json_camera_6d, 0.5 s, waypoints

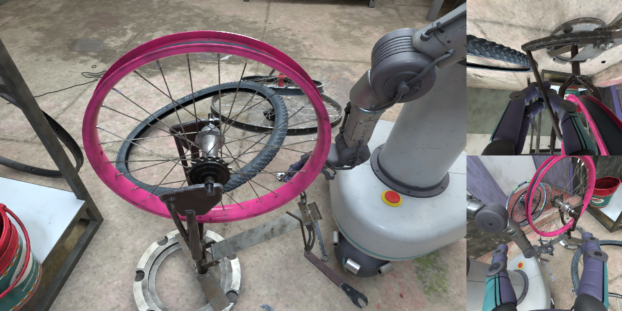R 162 -346 605, -30 93 -23, -87 -16 47, 83, tips 0 -50 96, 8 49 97, -8 49 97. L 129 55 761, -71 42 56, -11 72 -68, 0, tips 0 -6 92, 8 2 95, -8 12 89. Camera 877, -1 -69 -73
{"right": {"position": [0.162, -0.346, 0.605], "rotation": [-0.398, -0.337, -0.854, -0.868, -0.165, 0.469], "gripper": 0.083, "thumb": [0.000, -0.050, 0.096], "index": [0.008, 0.049, 0.097], "middle": [-0.008, 0.049, 0.097]}, "left": {"position": [0.129, 0.055, 0.761], "rotation": [0.692, 0.548, 0.470, -0.109, 0.723, -0.683], "gripper": 0.000, "thumb": [0.000, -0.006, 0.092], "index": [0.008, 0.002, 0.095], "middle": [-0.008, 0.012, 0.089]}}

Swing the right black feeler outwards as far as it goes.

{"right": {"position": [0.163, -0.346, 0.605], "rotation": [-0.397, -0.337, -0.854, -0.868, -0.165, 0.469], "gripper": 0.083, "thumb": [0.000, -0.050, 0.096], "index": [0.008, 0.049, 0.097], "middle": [-0.008, 0.049, 0.097]}, "left": {"position": [0.134, 0.054, 0.761], "rotation": [0.700, 0.543, 0.463, -0.105, 0.721, -0.685], "gripper": 0.036, "thumb": [0.000, 0.023, 0.095], "index": [0.008, -0.026, 0.097], "middle": [-0.008, -0.022, 0.097]}}
